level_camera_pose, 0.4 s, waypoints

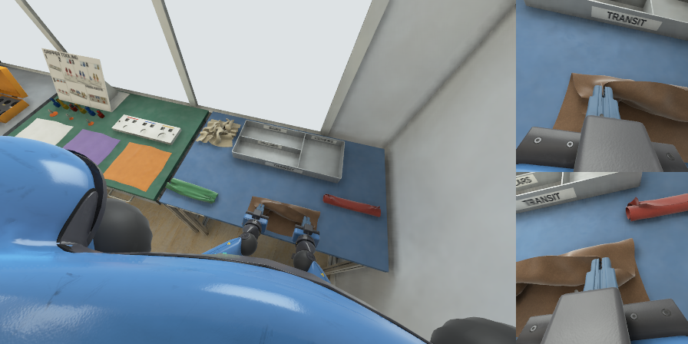R 207 828 248, 24 56 79, 96 0 -29, 3. L 13 828 306, 24 57 79, 96 0 -29, 3. Base. Camera 896, 0 86 51, 100 0 0
R552707312524556579596500471003 L503707326524557579596500471003 B500500500

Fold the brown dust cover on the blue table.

R550709308524556579596500471001 L502709322524557579596500471000
